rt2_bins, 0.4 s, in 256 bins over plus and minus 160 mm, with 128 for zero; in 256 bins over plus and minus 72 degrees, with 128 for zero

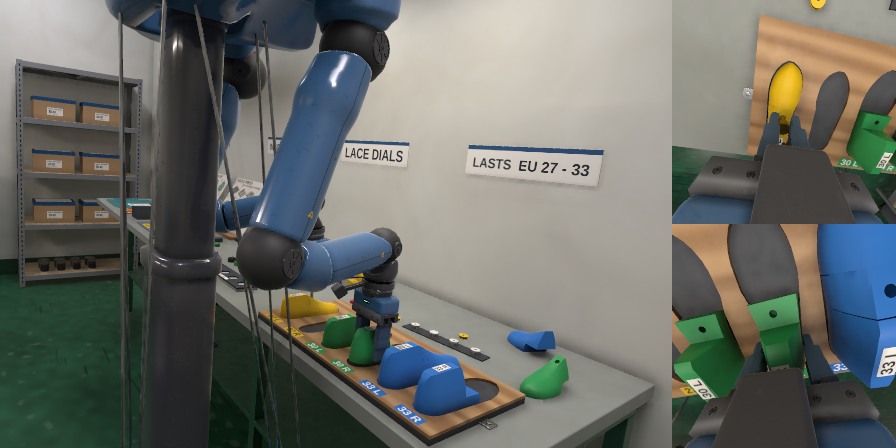R 231 -168 42, -1 1 -100, -3 -100 -1, 51. L 273 120 101, 15 -1 -99, 0 -100 1, 16. Base. Camera -384 -830 436, 59 79 -15, 80 -59 9

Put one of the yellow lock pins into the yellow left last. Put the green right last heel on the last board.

0 128 128 120 128 128 128 143 129 128 116 128 128 128 255 128 128 128
